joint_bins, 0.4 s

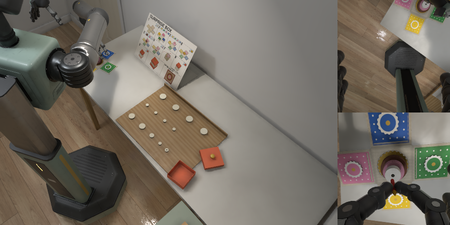R joints 89 -9 -114 52 -70 14 -101, 592 54 101, 0 0 -100, -27 -96 0, 0, tips 0 -10 144, 23 78 144, 0 8 146, -23 78 145. L joints 132 39 -108 118 -84 32 -104, 449 184 396, 0 0 -100, 0 -100 0, 126, tips 0 76 145, 23 -74 147, 0 -74 147, -23 -74 147. Torso joints 806. Base. Camera -494 -779 1252, 55 17 -82, 31 -95 1

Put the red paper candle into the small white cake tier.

126 127 127 125 129 128 127 0 128 128 128 128 128 128 128 128 128 128 128 128 128 128 128 128 128 128 128 255 128 128 128 128 128 128 128 128 128 128 128 128 128 128 128 128
